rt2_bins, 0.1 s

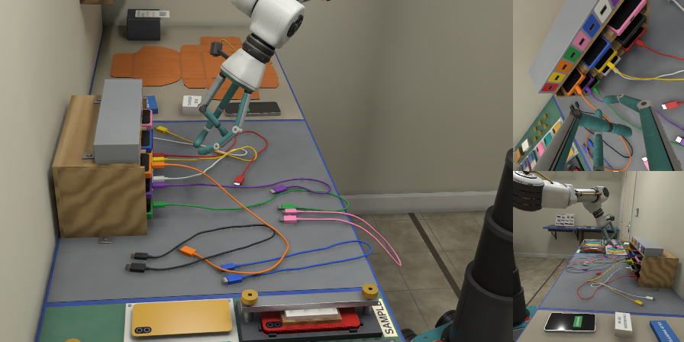R 671 -273 1000, 55 -6 -84, -83 13 -55, 46, tips 0 53 155, 15 9 199, -15 9 200. Base. Camera 1139 751 1596, -44 -74 -50, -87 48 5

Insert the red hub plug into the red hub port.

0 118 123 125 128 128 141 188 128 128 128 128 128 128 128 128 128 128 128 128
